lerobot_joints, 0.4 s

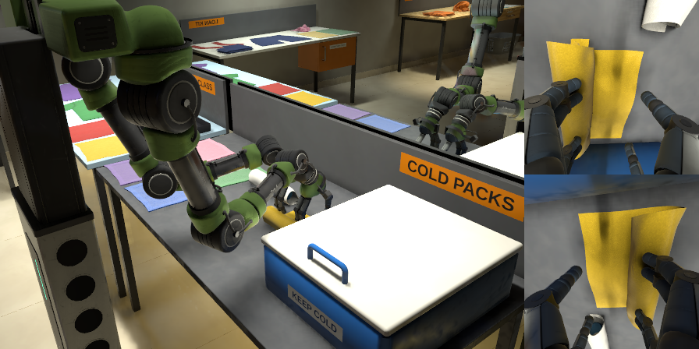R joints -20 14 89 -16 -61 -158, 619 -64 875, 10 0 -100, -100 1 -10, 85, tips 0 -52 145, 12 51 146, -12 50 146. L joints -20 16 87 -16 -60 -158, 626 55 874, 10 1 -100, 100 -1 10, 84, tips 0 51 145, 12 -50 147, -12 -50 147. Torso joints 660. Base. Camera -263 -1050 1644, 52 74 -42, 81 -58 -4
{"right_j1.pos": -19.6, "right_j2.pos": 14.5, "right_j3.pos": 89.0, "right_j4.pos": -16.3, "right_j5.pos": -60.7, "right_j6.pos": -157.6, "right_grip.pos": 67, "right_thumb_x.pos": 0.0, "right_thumb_y.pos": -51.6, "right_thumb_z.pos": 145.3, "right_index_x.pos": 11.5, "right_index_y.pos": 50.5, "right_index_z.pos": 146.0, "right_middle_x.pos": -11.5, "right_middle_y.pos": 50.2, "right_middle_z.pos": 146.2, "left_j1.pos": -20.2, "left_j2.pos": 15.9, "left_j3.pos": 86.9, "left_j4.pos": -16.3, "left_j5.pos": -60.0, "left_j6.pos": -157.9, "left_grip.pos": 67, "left_thumb_x.pos": 0.0, "left_thumb_y.pos": 51.4, "left_thumb_z.pos": 145.3, "left_index_x.pos": 11.5, "left_index_y.pos": -49.9, "left_index_z.pos": 146.7, "left_middle_x.pos": -11.5, "left_middle_y.pos": -49.6, "left_middle_z.pos": 146.9, "t1.pos": 659.9, "forward.pos": 0.0, "left.pos": 0.0, "turn_left.pos": 0.0}

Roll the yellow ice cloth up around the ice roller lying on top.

{"right_j1.pos": -18.8, "right_j2.pos": 17.4, "right_j3.pos": 84.3, "right_j4.pos": -16.3, "right_j5.pos": -58.3, "right_j6.pos": -157.7, "right_grip.pos": 67, "right_thumb_x.pos": 0.0, "right_thumb_y.pos": -51.4, "right_thumb_z.pos": 145.5, "right_index_x.pos": 11.5, "right_index_y.pos": 50.6, "right_index_z.pos": 147.0, "right_middle_x.pos": -11.5, "right_middle_y.pos": 50.3, "right_middle_z.pos": 147.0, "left_j1.pos": -19.3, "left_j2.pos": 19.0, "left_j3.pos": 81.9, "left_j4.pos": -16.1, "left_j5.pos": -57.6, "left_j6.pos": -158.2, "left_grip.pos": 67, "left_thumb_x.pos": 0.0, "left_thumb_y.pos": 50.5, "left_thumb_z.pos": 146.0, "left_index_x.pos": 11.5, "left_index_y.pos": -50.1, "left_index_z.pos": 146.8, "left_middle_x.pos": -11.5, "left_middle_y.pos": -50.6, "left_middle_z.pos": 145.9, "t1.pos": 659.9, "forward.pos": 0.0, "left.pos": 0.1, "turn_left.pos": 0.0}
